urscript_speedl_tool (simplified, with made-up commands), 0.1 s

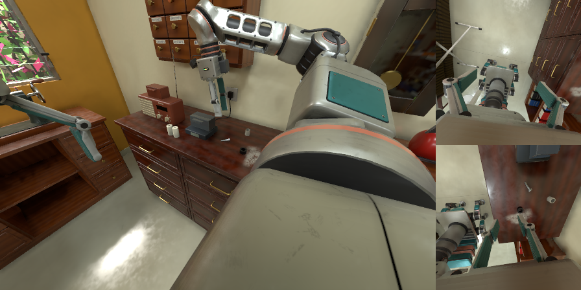R 13 222 537, 19 98 -4, 41 -4 91, 50. L -248 164 117, 0 100 0, 53 0 85, 144. Camera 460, 0 59 80, 100 0 0

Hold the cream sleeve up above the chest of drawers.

right: speedl(in_tool([-0.001, 0.163, 0.156, -0.21, -0.58, -0.37]), a=5)
right: rq_move(166)
left: speedl(in_tool([0.000, 0.000, 0.000, 0.00, 0.00, 0.00]), a=5)
left: rq_move(0)
